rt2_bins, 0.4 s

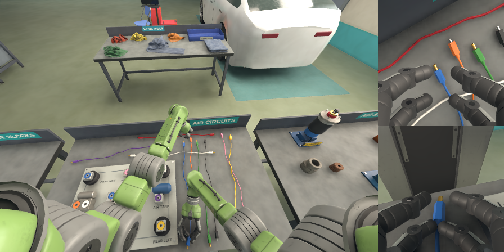R 110 5 34, -87 9 -49, 10 99 0, 19, tips 18 -18 147, 18 18 147, -18 3 144, -18 -13 147. L 630 51 128, 21 -8 -98, -38 -93 0, 19, tips 18 18 146, 18 -17 147, -18 -17 146, -18 17 147. Base. Camera 111 2 857, 63 2 -78, 3 -100 0

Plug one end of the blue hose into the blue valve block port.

0 142 123 149 122 77 127 215 128 128 128 128 128 128 128 140 134 128 128 128 123 132 110 93 45 157 216 128 128 128 128 128 128 128 128 128 128 128 128 128 128 128
